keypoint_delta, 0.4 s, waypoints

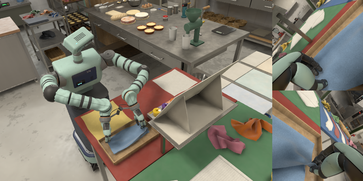R -229 945 740, -11 99 -3, 12 -1 -99, 0, tips 13 33 104, 17 44 105, 4 45 104. L -44 962 853, 0 100 -1, -65 1 76, 20, tips 13 -23 104, 18 -56 105, 3 -55 105. Base. Camera 1828, -4 62 78, 100 7 0

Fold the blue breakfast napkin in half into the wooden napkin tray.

R495483498508500506514501498t501512496i500492497m500496498 L500501500497499504503499498t500500500i500500501 B500499500
